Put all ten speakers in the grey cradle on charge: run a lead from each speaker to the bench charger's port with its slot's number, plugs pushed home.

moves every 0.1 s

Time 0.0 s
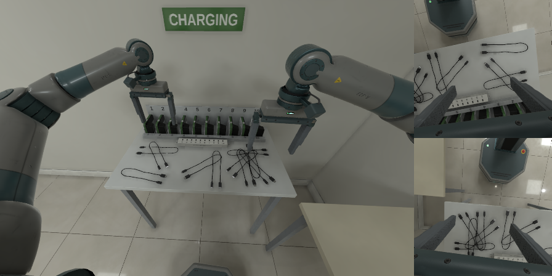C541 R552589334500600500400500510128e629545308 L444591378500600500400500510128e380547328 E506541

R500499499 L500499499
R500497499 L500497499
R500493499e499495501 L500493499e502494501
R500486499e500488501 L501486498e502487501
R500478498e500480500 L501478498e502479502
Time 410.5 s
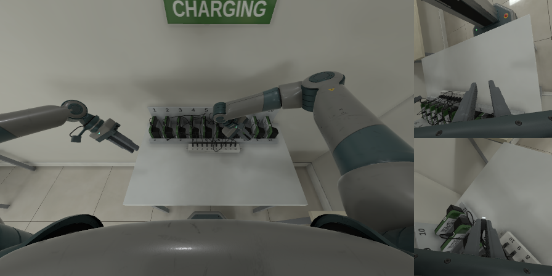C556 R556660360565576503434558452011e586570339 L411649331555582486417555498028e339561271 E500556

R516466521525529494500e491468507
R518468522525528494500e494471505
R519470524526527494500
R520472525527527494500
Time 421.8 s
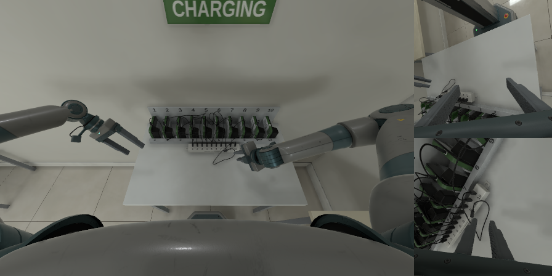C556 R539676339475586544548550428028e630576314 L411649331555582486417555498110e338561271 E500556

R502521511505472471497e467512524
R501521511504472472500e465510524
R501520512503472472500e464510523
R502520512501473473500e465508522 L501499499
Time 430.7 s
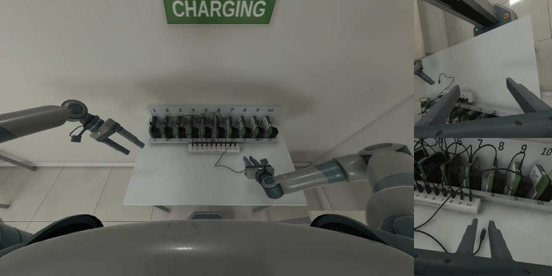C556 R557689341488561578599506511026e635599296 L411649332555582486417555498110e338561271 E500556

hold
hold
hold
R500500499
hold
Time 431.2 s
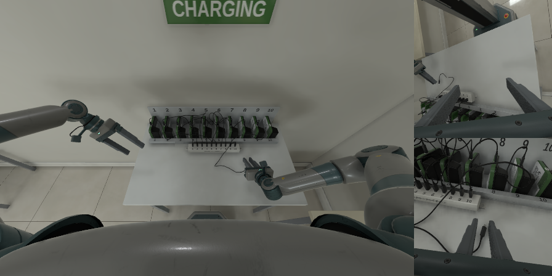C556 R557691341487561578599506511026e634601295 L411649332555582486417555498110e338561271 E500556

hold
hold
R501501499500504505500
R502504499500508510500
R503508499500512516500
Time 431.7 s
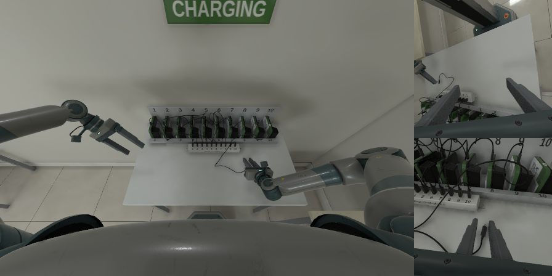C556 R557692341488561579599511507026e634602294 L411649332555582486417555498110e338561271 E500556

R504510499500514518500
R504512499500512515500
R503512500500507510500
R501510499500503505500e496505500
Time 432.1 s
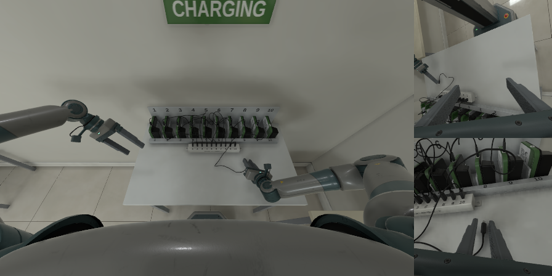C556 R558696341488559580595529493026e634606290 L411649332555582486417555498110e338561271 E500556

R501506499500501502497
R501503499500500500496
R501501500500500500497
hold
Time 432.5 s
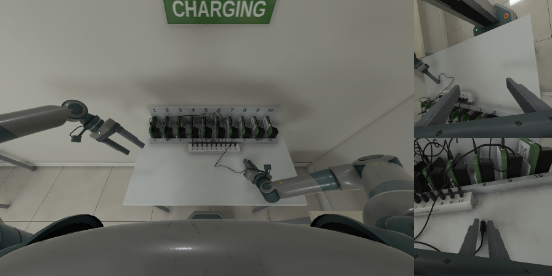C556 R558698341488559580595530493020e634607290 L411649332555582486417555498110e338561271 E500556

R500499499500500500497
hold
R500499499500500500497
hold
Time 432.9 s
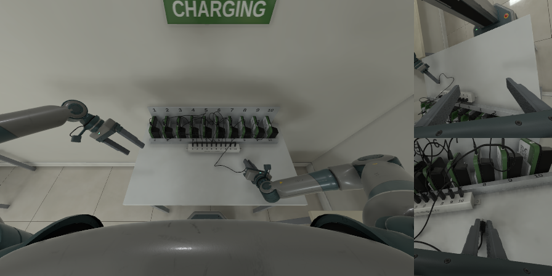C556 R558698341488559580595530493014e634607290 L411649332555582486417555498110e338561271 E500556

R501499499500500500497
hold
R501499499500500499500
R500501499500500493500
R500503499499500487500
R499504499499500483500
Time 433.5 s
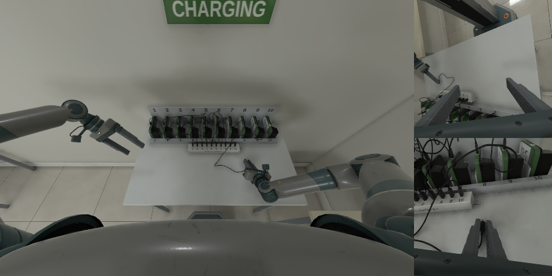C556 R558698341490559580596526493013e632608292 L411649332555582486417555498110e338561271 E500556

R500504499498500483500
R500504499498500484500
R501504499498500487500
R501503499499500491500
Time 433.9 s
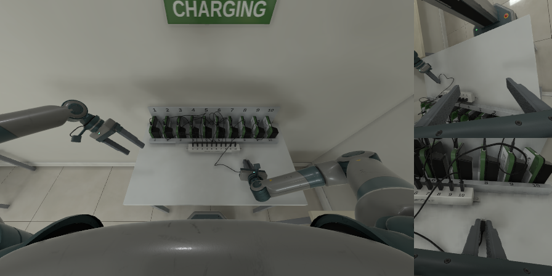C556 R558699341502561579600506493013e626611296 L411650332555582486417556498110e339561271 E500556

R501501499500500496497
hold
hold
hold
hold
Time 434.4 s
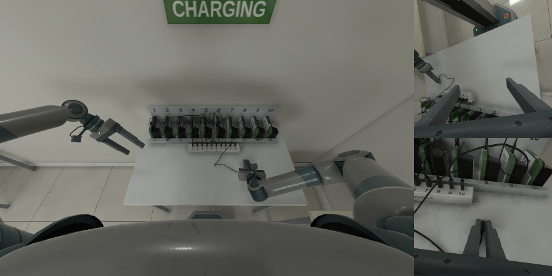C556 R558699341506561579600500493011e624612297 L411649332555582486417555498110e339561271 E500556

R501501499500500500494
R501501499500500500494
R501501499499500500495
hold
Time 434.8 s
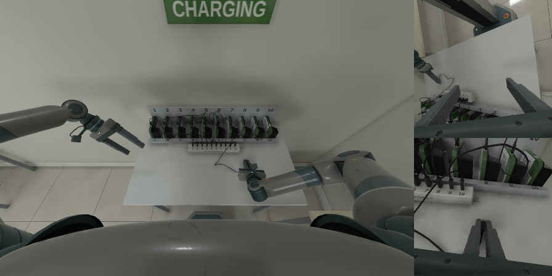C556 R558699341506561579600500493011e624612297 L411649332555582486417556498110e339561271 E500556

hold
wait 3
R501497499
R501491499500500501500
R501480500499501504500e508488503
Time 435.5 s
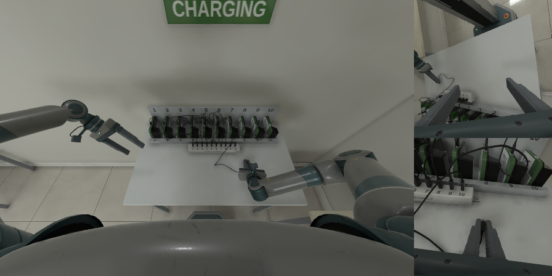C556 R558698341506562578600500493011e625611297 L411649332555582485417555498110e339561271 E500556

R501469501498503508500e515479503
R502458503495505514500
R503449507492507520500
R505444512489509526500
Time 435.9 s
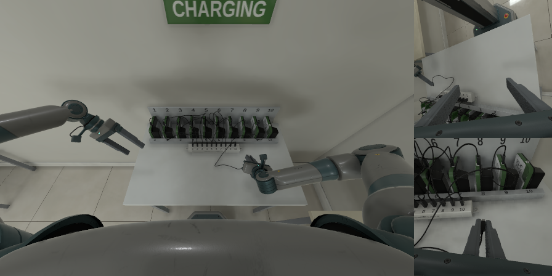C556 R558684343500568574597517485011e632602296 L411649332555582486417556498110e339561271 E500556

R506441517487510530500
R508441522485512531500
R510442527483513531500e535434485
R512446532482514529500
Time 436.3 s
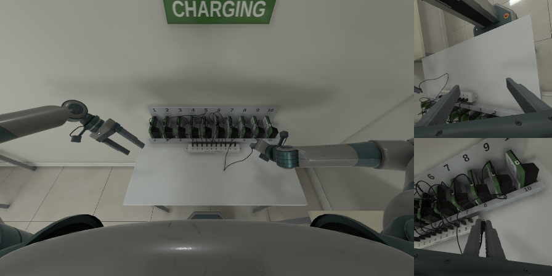C556 R560666350486577563585542469011e646581291 L411649332555582486417556498110e338561271 E500556

R514449536481514528500
R515456537481514525500
R516461537482513523500
R516467536482513520500
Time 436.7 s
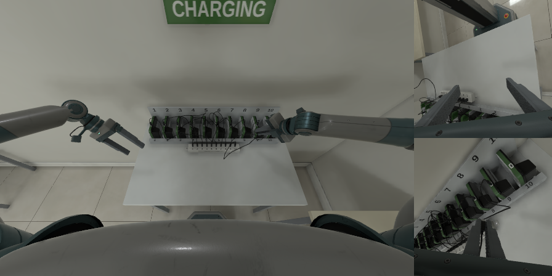C556 R566650364469583546560555442011e652564288 L411649332555582486417555498110e338561271 E500556

R518472536482513518500
R519476536482512517500e496487510
R522479538481513516500e492501514
R527481541478514517500e488511519
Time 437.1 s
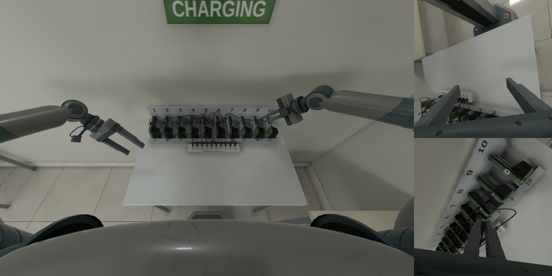C556 R573642378459585533539549422011e652558291 L411649332555582486417555498110e338561271 E500556

R530486542475515517500
R533494539474515517500
R534502534475515515500
R535512525476514512500
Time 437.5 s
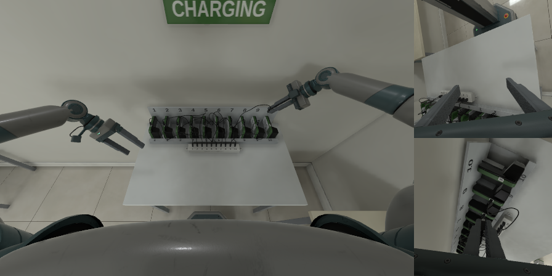C556 R585640391446583514517527405011e645563300 L411649331555582486417555498110e338561271 E500556

R536520516477513510500
R534531507480511508500
R531542500483509506500
R524548495489506504500
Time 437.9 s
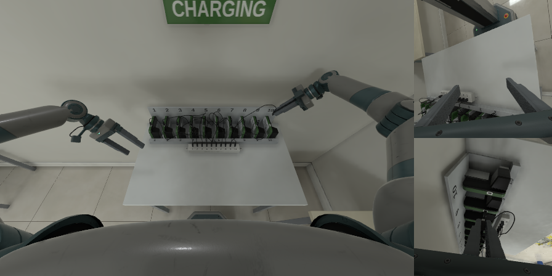C556 R595649395440580503504506400011e634571311 L411649331555582486417555498110e338561270 E500556

R517549493e470531520
R511543494498502500500e475526516
R505535496499501499500e477521514
R502525497
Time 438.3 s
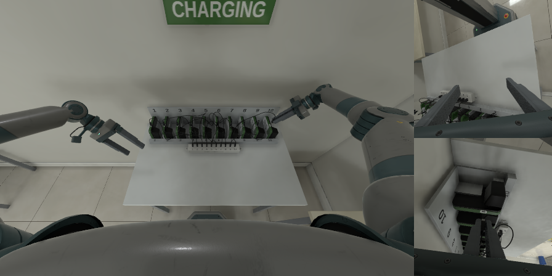C556 R600666393438578500501500400011e626581315 L411650331555582485417555498110e338561270 E500556

R501516498
hold
hold
R500500498
hold
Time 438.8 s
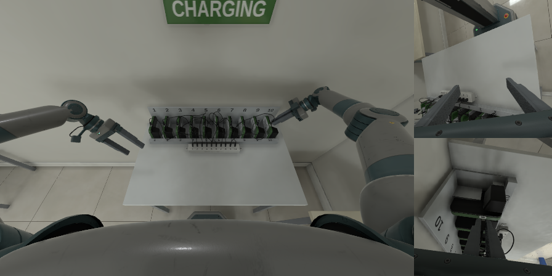C556 R600669393439579500501501400011e623583316 L411649331555582486417555498110e338561270 E500556

hold
hold
hold
hold
R499498498
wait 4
R499501499
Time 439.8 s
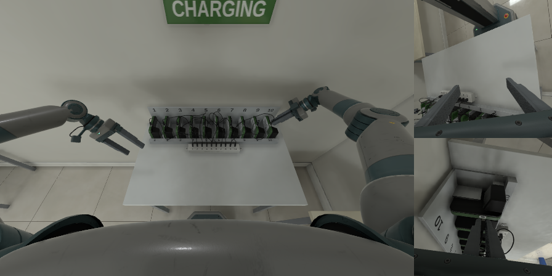C556 R600669393439579500501501400011e623583316 L411649331555582486417555498110e338561270 E500556

R499503500
R498505500500499501500
R499505499
R499505498
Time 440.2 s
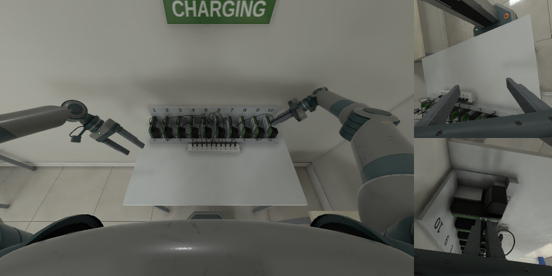C556 R599671394438578499502500400011e620585318 L411649331555582486417555498110e338561270 E500556

R500505498
R499506498
R499507498500500499500
R499508498
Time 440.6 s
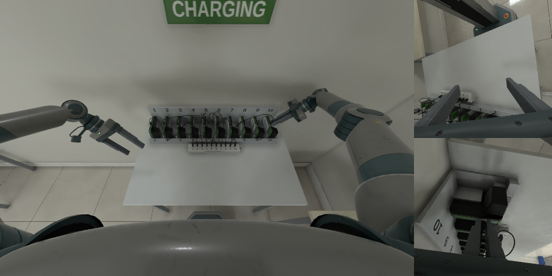C556 R600672394437578500502501400011e618586320 L411649331555582486417555498110e338561271 E500556

R499509498
hold
hold
hold
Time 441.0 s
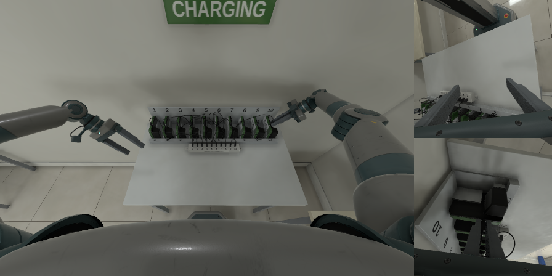C556 R600673395437578500502501400011e617587320 L411649332555582486417555498110e338561271 E500556

R500502498500500499500
R500499498500500500513
R500498498
hold
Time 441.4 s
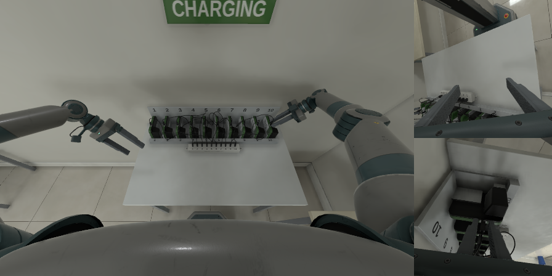C556 R599673394437578499502500400024e617587319 L411649331555582485417555498110e338561270 E500556

hold
hold
R503494497
R506490498
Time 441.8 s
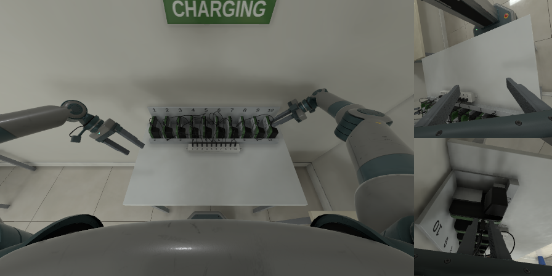C556 R600672394437578500502501400024e618586319 L411649331555582486417555498110e338561270 E500556

R515480498
R522471496
R526464490500503501500
R525461484500505502500
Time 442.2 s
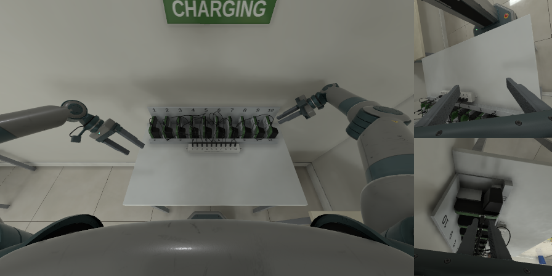C556 R608662393437578501500501400024e624582316 L411649331555582485417556498110e338561270 E500556

R521463476501508502503e554473457
R513470469501510503500e554475448
R507477462501513504500e553478441
R501482457501514505533
